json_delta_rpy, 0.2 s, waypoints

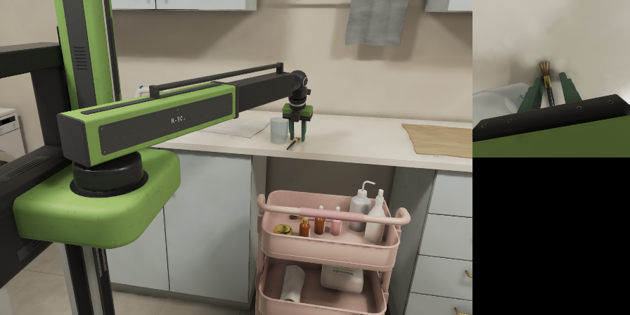R 427 808 933, 6 28 -96, 98 -21 0, 34. Camera 458 -654 1408, -18 91 -37, 98 20 1

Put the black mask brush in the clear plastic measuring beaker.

{"arm": {"position": {"x": -0.1, "y": 0.0, "z": -7.2}}}
